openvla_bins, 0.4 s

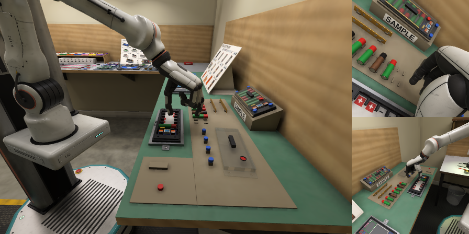R 31 -22 606, -2 89 46, 100 4 -2, 53, tips 21 16 177, 21 117 178, 9 62 106, -14 57 93, -30 56 84. Base. Camera 1143, 1 -89 -46

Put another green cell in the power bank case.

174 115 162 128 126 128 99 128 128 128 128 128 128 128 128 128 128 128 128 128 128 128 128 128 128
